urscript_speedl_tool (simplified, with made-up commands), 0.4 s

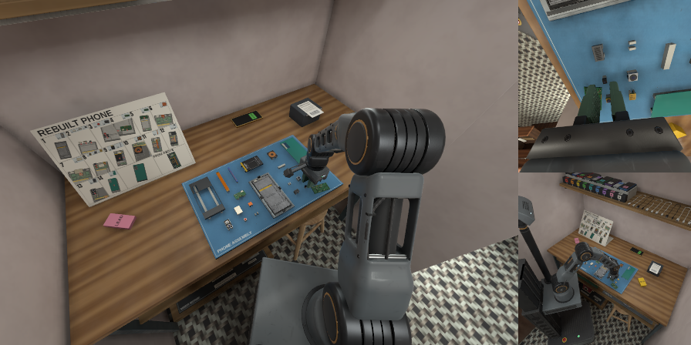R 191 643 449, 0 100 -1, -51 1 86, 19. Base. Head 10 53. Camera 696, 0 80 61, 100 0 0

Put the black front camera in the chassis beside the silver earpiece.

speedl(in_tool([-0.001, 0.001, 0.031, -0.02, -0.01, 0.00]), a=5)
rq_move(203)
set_base([0.000, 0.000, 0.000])
set_head([0.00, 0.00])
